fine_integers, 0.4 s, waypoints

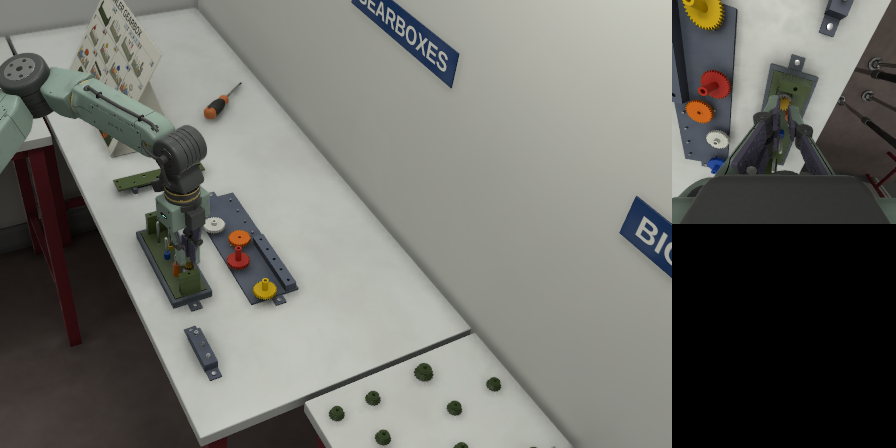R 591 -237 889, 0 0 -100, -99 13 0, 9. Base. Camera -121 -1043 1921, 63 41 -66, 61 -78 9
59083,-23713,88897,20655,-23637,12,945,0,0,0

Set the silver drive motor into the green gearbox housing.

59076,-23728,87229,20664,-23630,-20,0,-17,1,0
